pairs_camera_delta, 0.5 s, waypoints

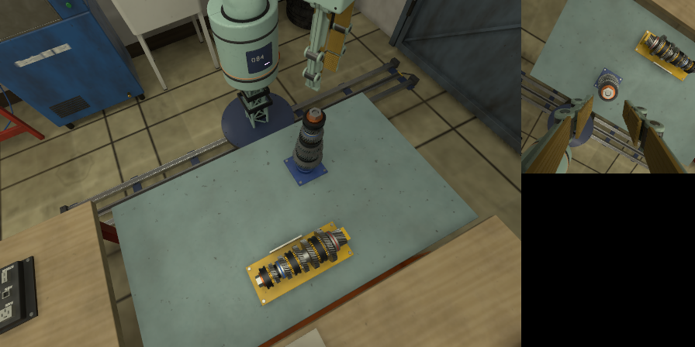R 138 -229 557, 7 43 90, -64 71 -29, 60. Camera 1618, -7 -43 -90

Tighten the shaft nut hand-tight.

done
